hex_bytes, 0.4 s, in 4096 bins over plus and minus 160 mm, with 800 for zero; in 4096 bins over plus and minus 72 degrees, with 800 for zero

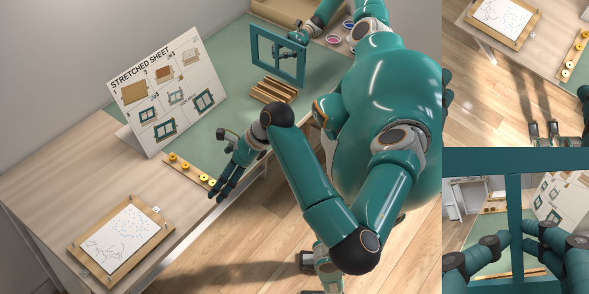R 196 1013 1367, -71 10 -70, -70 3 71, 7, tips 0 -12 144, 12 13 146, -12 13 146. L -11 857 688, -49 86 10, 20 1 98, 126, tips 0 75 145, 12 -74 147, -12 -75 146. Base. Camera 1990, -1 74 67, 100 2 0

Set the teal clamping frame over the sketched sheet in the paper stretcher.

9A592FA1E6D66DF885FFF800800800800800800800800800800800800800800800000800800800800800800800800800800800800
